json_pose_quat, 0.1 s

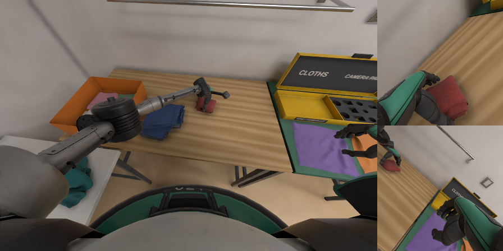R 265 -506 198, 25 0 -97, 97 -1 25, 35, tips 15 22 124, 21 72 126, 4 72 125, -12 72 122, -28 74 109. L 599 -103 36, 3 0 -100, -95 32 -3, 96, tips 15 12 123, 21 -105 125, 4 -106 125, -13 -107 122, -28 -103 103. Base. Head 0 54. Camera 92 0 573, 54 0 -84, 0 -100 0
{"right": {"position": [0.265, -0.506, 0.198], "rotation": [0.089, 0.703, 0.700, 0.091], "gripper": 0.035, "thumb": [0.015, 0.022, 0.124], "index": [0.021, 0.072, 0.126], "middle": [0.004, 0.072, 0.125], "ring": [-0.012, 0.072, 0.122], "little": [-0.028, 0.074, 0.109]}, "left": {"position": [0.599, -0.103, 0.036], "rotation": [0.012, -0.583, 0.813, -0.009], "gripper": 0.096, "thumb": [0.015, 0.012, 0.123], "index": [0.021, -0.105, 0.125], "middle": [0.004, -0.106, 0.125], "ring": [-0.013, -0.107, 0.122], "little": [-0.028, -0.103, 0.103]}, "base": [0.000, 0.000, 0.000], "head": [-0.001, 0.948]}

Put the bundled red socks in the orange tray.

{"right": {"rotation": [0.088, 0.702, 0.700, 0.092], "thumb": [0.015, 0.021, 0.124]}, "left": {"position": [0.599, -0.103, 0.030], "rotation": [0.012, -0.583, 0.812, -0.009], "thumb": [0.015, 0.012, 0.124], "index": [0.021, -0.106, 0.124], "middle": [0.004, -0.107, 0.125], "little": [-0.028, -0.105, 0.102]}}
